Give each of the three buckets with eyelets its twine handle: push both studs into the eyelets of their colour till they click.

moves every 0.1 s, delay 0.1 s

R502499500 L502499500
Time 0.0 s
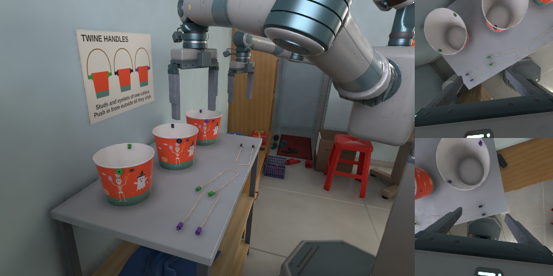C521 R538561543500600500569500573128e611505584 L491545425500600500569500573128e536486354

hold
L502500499
L502501499
L502502498501500500500
L503504498502500499500
R501499500 L504506497
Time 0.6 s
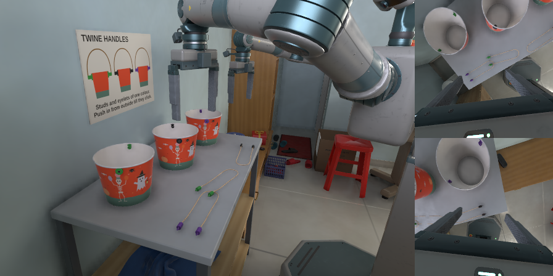C521 R538561543500600500569499573128e611505584 L491546425500600500569500573128e536487353

L504508497502500498500e500509496
L505510497502501498500
L505511498503501498500
L506513499504501498500
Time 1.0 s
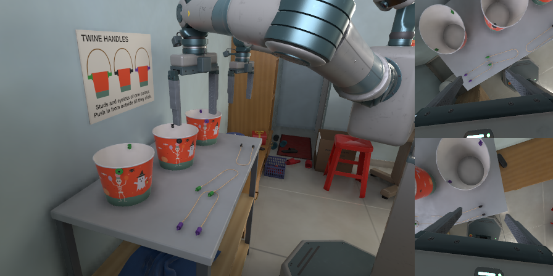C521 R538561543500600500569499573128e611505584 L492549424502600502569497572128e537490352

L506514501504502497500
L507516502504502497500e496524496
L508518505504503497500e494528497
L509519507504504497500e493531498
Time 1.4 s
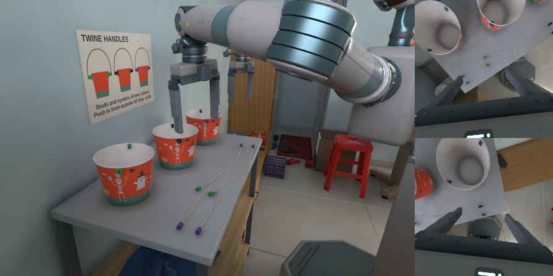C521 R538560543500600500569500573128e611505584 L494555425506600508570490571128e536499349

L509519511505505496500e491531501
L510519514505505496500e490532503
L510520517505506496500e488533506
L511520520505507497500e487534507
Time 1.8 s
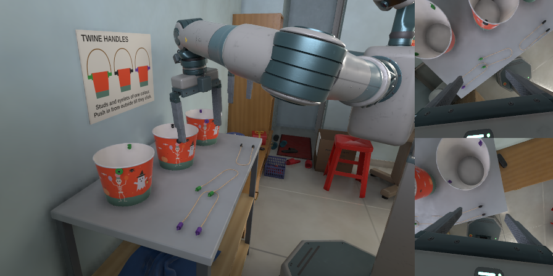C521 R538561543500600500569499573128e611505584 L496560428510599512573484567128e535506349

L512518524505508497500e485533511
L512516527505509498500
L513515530504510498500
Re498501497 L513514532504511498500e481528521
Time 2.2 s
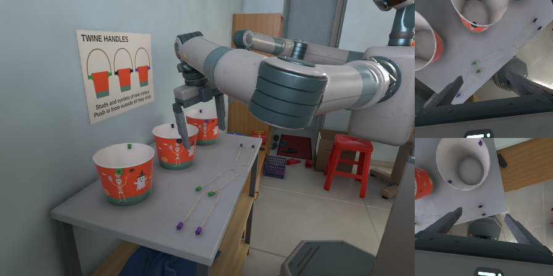C521 R538561543500600500569499573128e611505584 L499568436516597517578477558128e529518353

L514512535504512499500e479526524
L514509537504513499500e479520526
L515507538503514500500e478516529
L515504538502514501500e478513530
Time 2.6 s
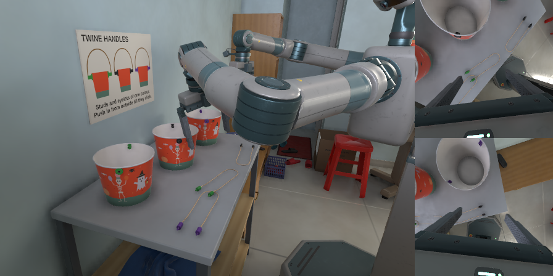C521 R538560543500600500569499573128e611505584 L503572448520596519585474545128e523525360

L515502537502514502500e479508530
L514499537502514503500e479505533
L514497535501514503500e480499532
L513495533500514504500e480496535
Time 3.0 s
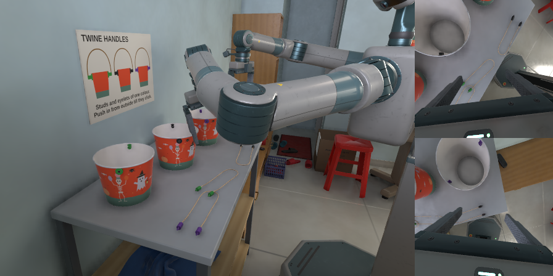C521 R538561543500600500569499573128e611505584 L508573460521596517592475530128e516527371

L513494531499514504500e481494535
L512493530499513505500e483491533
L512492527499513505500e485488531
L511491525499513506500e486484530
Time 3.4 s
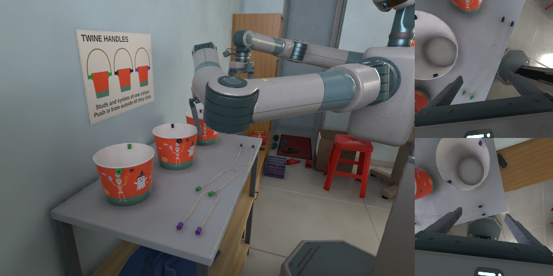C521 R538561543500600500569499573128e611505584 L511572470519597513596479517128e511525379

Re499502499 L510490522498512506500e488483529
L508490520498511507500e490482528
L507490517497510507500e491482527
L506490515497509506500e493480523
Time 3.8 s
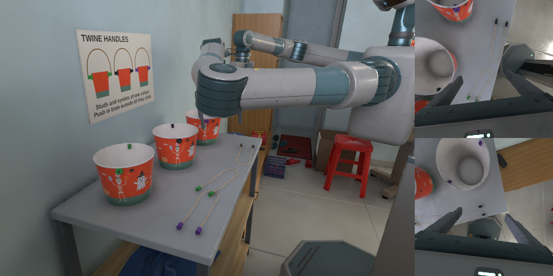C521 R538561543500600500569499573128e611505584 L514569478514599509599485503128e507520389

L505490512497508506500e494482523
L504490510497507506500e496481518
L504490509498507506500e497482517
L503491507498506505500e498483515
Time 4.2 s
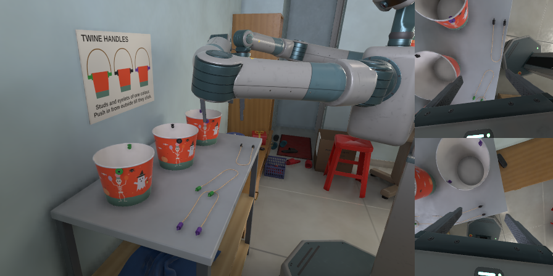C521 R538561543500600500569499573128e611506584 L515566482507600504600493493128e505512397

L503492506498505504500e498486514
L502493505498504504500e498489512
L502495504498503503500e499490510
L502495503499502503500
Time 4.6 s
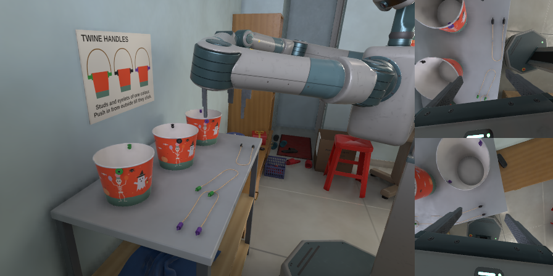C521 R538560543500600500569499573128e611505584 L516564484502600501599498487128e504507401

L502497501499501502500
L501497501
L501498500
hold
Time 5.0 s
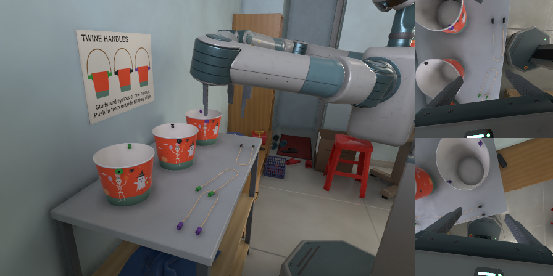C521 R538561543500600500569499573128e611506584 L516563485500600500599500486128e504506402

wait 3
L503498500
hold
L503498500
hold
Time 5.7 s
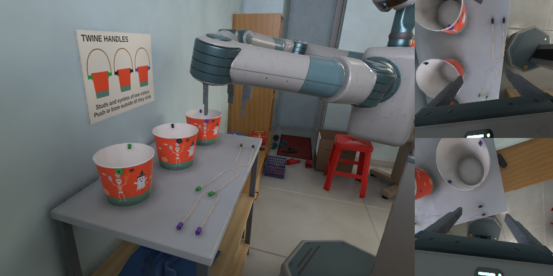C521 R538561543500600500569499573128e611505584 L516563485500600500599500486128e504506402

hold
R502499500500501500500
R504500500500506500500 L503500502
R506502501500513500491 L504503506500501500491
R510505503500525500500 L507508511
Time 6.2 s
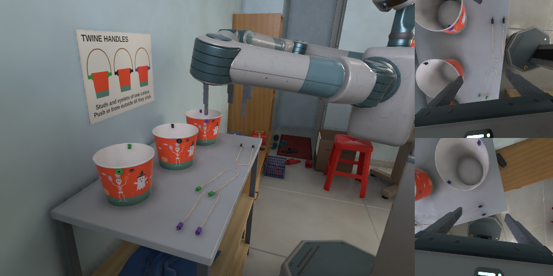C521 R538561543500600500573499568118e612506584 L516563486500600500599500485126e504506403

R515508504500537500492 L510512516500501500484
R519511505500549500500 L513516521500501500500
R522513505500558500491 L515518525500501500491
R524515506500563500500 L516520527500502500500
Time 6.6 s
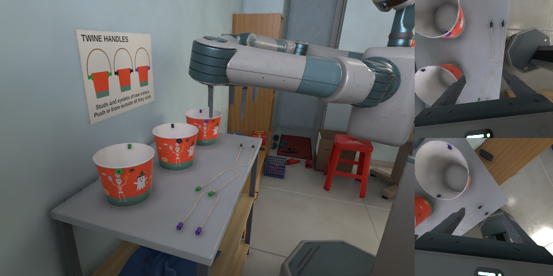C521 R543564545500600501597499524101e616507588 L520568492500600500599500484101e503507410

R524515506500565500491 L516521528500502500491
R524516506500566500500 L516521528e496506531
R524515506500566500491 L516521527501501500491e498506533
R525515505499566500500 L516521527501501500500
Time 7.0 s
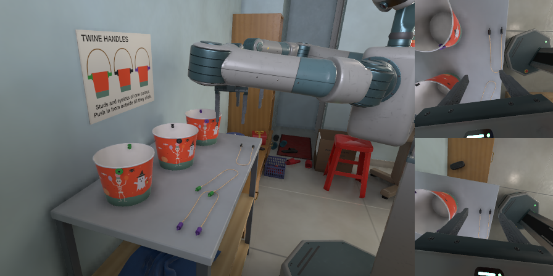C521 R551570547500600501587500451083e621508594 L524576501500600499598500482083e501509420

R525515506499566500491 L516521527501501500491
R525515506500566500500 L516521528500502500500
R524515506500566500491e517501513 L516521528500502501491
R524515506500565500500 L516521528
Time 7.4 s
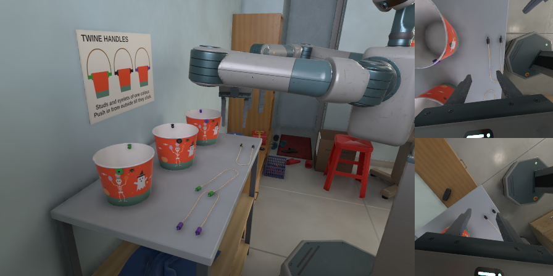C521 R559575549500600500529500404065e627509599 L529583511500600499598500481065e501512431

R524514506500565500491 L516521527501501500491
R524515506500566500500 L516521527501501500500
R524515506500566500491 L516521527501502500491
R524515506500566499500 L516521528
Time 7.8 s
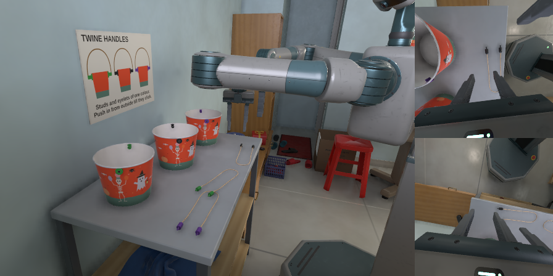C521 R566581551500600500455500411047e633510603 L534591520500600500598500479047e502516442

R524515506499566499492 L516521528500502500491
R524515506499566500500 L516521527
R524515506500565500493e519504511 L516521527500501500494e507511532
R523514505500560500500e517502509 L514519525501501500500
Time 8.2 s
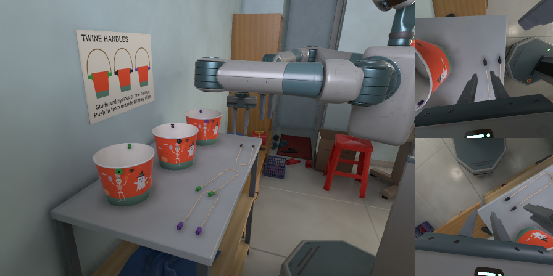C521 R574586553500600500406500467032e640512607 L539598529500600499597499477032e504521453

R520512504500553499500 L513516522
R515509503500541499500 L510512515501501500500
R510505502500529499500 L507508510
R506503501500516500500 L503504505
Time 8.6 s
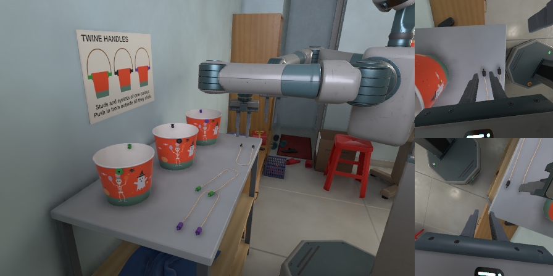C521 R579590554500600500401500515032e643512609 L542603535501600500597499476032e506523459

R503501500500507500497 L501501502500500501497
hold
L501499500
hold
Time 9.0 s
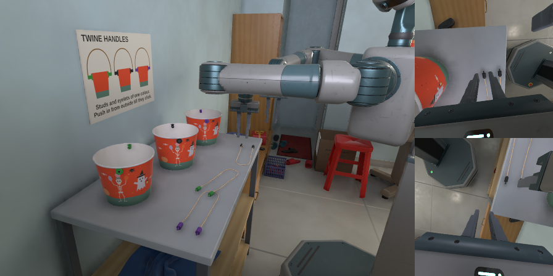C521 R580590555500600500403500525029e644512609 L542604536500600500597500476029e506524461

R501499499
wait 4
R501498499 L500499499
hold
hold
R501499499
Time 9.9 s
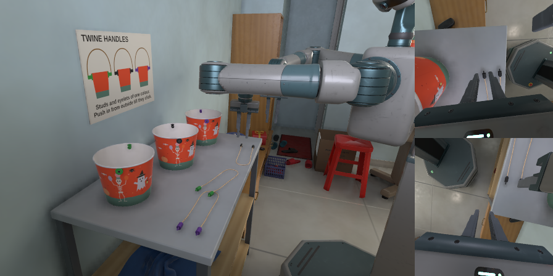C521 R580590554500600500403500525029e644512609 L542604536500600500597500476029e506524461

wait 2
L500502495
L499507491500501500497
L498515488
L497521487501502500500
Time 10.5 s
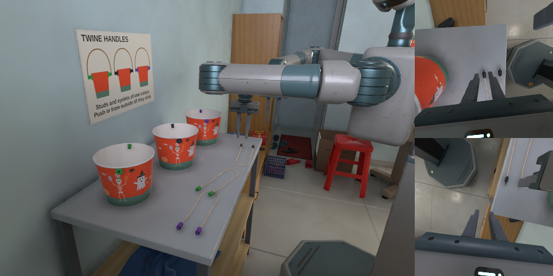C521 R580590554500600500403500525029e644512609 L542604535500600500597500476026e506524460

L498524490
L499523494
L500517498500500500500
L500511499
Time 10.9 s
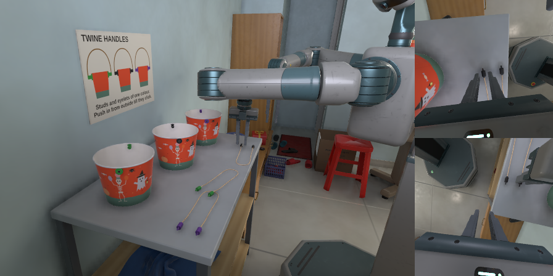C521 R580590554500600500403500525029e644512609 L541612532500600501597500474026e505529456

hold
L501501499
hold
hold
L501500499500500500474
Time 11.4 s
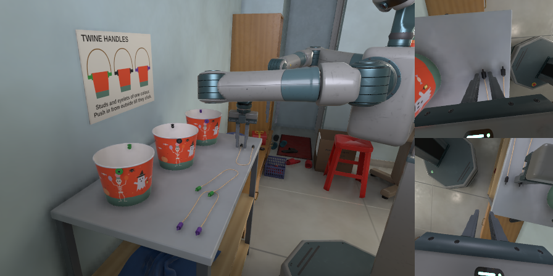C521 R580590554500600500403500525029e644512609 L541615532500600500597500475026e505530456

hold
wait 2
L501497500
L501492499
R499500498 L500484497
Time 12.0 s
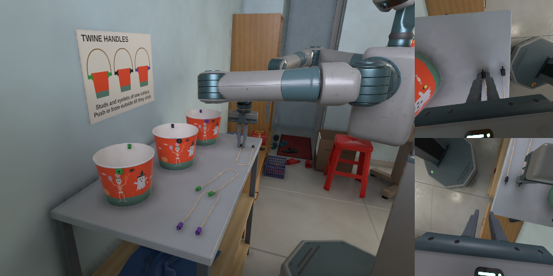C521 R580590554500600500403500525029e644512609 L541615531500600500597500475012e505530456

R496501494 L498475493e497484493
R490505488 L493469485e495481485
R483509480 L489467475e492478473
R476514473 L484469464
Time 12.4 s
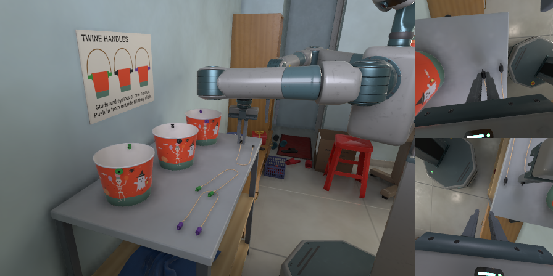C521 R578591552500600500403500525029e640513607 L540607529500600500597500475012e504524451

R469516466 L481472456
R465518462 L478475451
R463519460 L478477449
R465519462 L478478451
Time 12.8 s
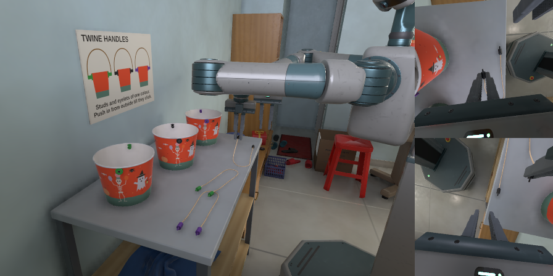C521 R568597541501600500403501525029e626518598 L533598514500600501597500475012e501519434

R468516466 L481480455
R475513472 L485484463
R482509480 L489488474
R489506488 L494492484
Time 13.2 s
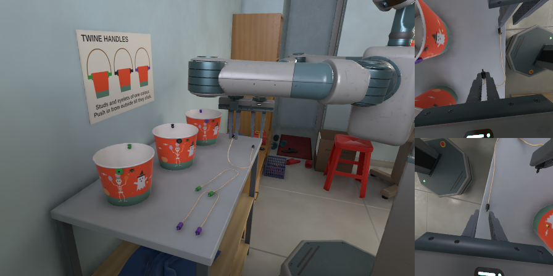C521 R557602530501600500403501525029e615522589 L527592500500600501597500475012e501517418

R495503494
hold
hold
hold
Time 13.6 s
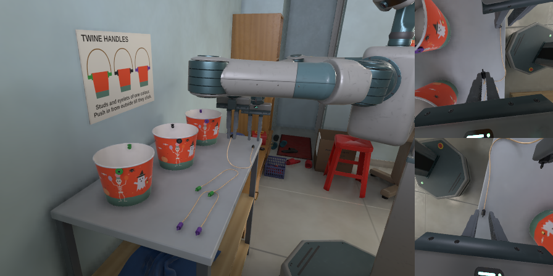C521 R555604528500600500403500525029e614523588 L526590497500600500597500475012e501517416

R501503500
R501507500500500500497
R502515501 L501499500
R502521501
